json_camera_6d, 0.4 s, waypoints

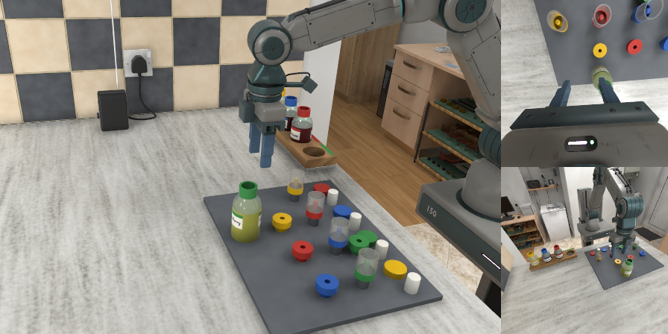R 19 -26 968, -6 88 48, 33 47 -82, 55. Camera 603, 6 -88 -47
{"arm": {"position": [0.019, -0.026, 0.968], "rotation": [0.943, -0.106, 0.316, 0.328, 0.472, -0.819], "gripper": 0.055}}

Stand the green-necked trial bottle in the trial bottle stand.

{"arm": {"position": [-0.001, 0.010, 0.923], "rotation": [0.942, -0.104, 0.318, 0.329, 0.470, -0.819], "gripper": 0.055}}
